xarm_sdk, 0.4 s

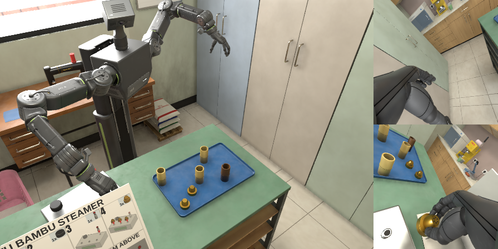R 387 -585 144, 1 0 -100, 98 20 1, 19, tips 13 24 104, 20 56 105, 6 55 105, -8 35 48, -18 34 44. L 413 389 295, 0 0 -100, -100 0 0, 81, tips 13 10 103, 18 -89 104, 3 -90 105, -11 -90 102, -24 -88 86. Base. Camera 915 -991 929, -36 70 -62, 89 45 -2
right.set_servo_cartesian([387.1, -584.9, 143.5, 179.6, -0.2, 101.6])
right.set_gripper_position(200)
right.move_thumb(13.0, 23.6, 104.1)
right.move_index(20.1, 55.6, 105.0)
right.move_middle(5.5, 54.6, 104.9)
right.move_ring(-8.1, 34.6, 47.9)
right.move_little(-18.1, 34.1, 43.6)
left.set_servo_cartesian([413.4, 389.1, 295.5, 179.9, -0.1, -90.0])
left.set_gripper_position(850)
left.move_thumb(12.6, 10.4, 103.3)
left.move_index(17.7, -89.1, 104.2)
left.move_middle(3.3, -89.6, 105.2)
left.move_ring(-10.6, -90.1, 102.1)
left.move_little(-23.6, -87.9, 85.7)
base.move(0.0, 0.0, 0.0)

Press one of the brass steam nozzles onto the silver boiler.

right.set_servo_cartesian([321.9, -677.2, 150.1, 179.8, 0.0, 100.2])
right.set_gripper_position(40)
right.move_thumb(16.0, 53.0, 91.0)
right.move_index(17.5, 39.3, 99.0)
right.move_middle(4.0, 39.8, 98.0)
right.move_ring(-8.2, 34.7, 47.7)
right.move_little(-17.8, 34.1, 43.6)
left.set_servo_cartesian([413.4, 389.3, 295.4, 179.9, 0.0, -90.0])
base.move(-0.1, 0.0, 0.0)
